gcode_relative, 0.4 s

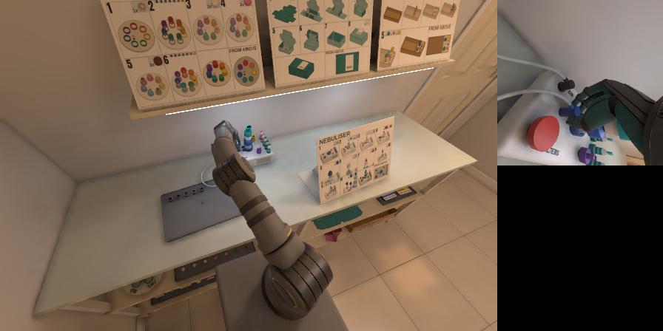R 684 -38 105, -9 -33 -94, 97 -25 0, 16, tips 13 24 104, 21 54 106, 4 52 105. Base. Head -19 49. Camera 15 134 735, 63 -21 -75, -32 -95 0

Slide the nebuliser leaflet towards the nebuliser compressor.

G91 G1 X-0.1 Y-0.1 Z13.8 A0.0 B0.0 C0.0 S29.4
M100 (thumb) 0.0 -3.5 0.0
M100 (index) -0.5 3.6 -0.5
M100 (middle) 1.1 4.9 0.0
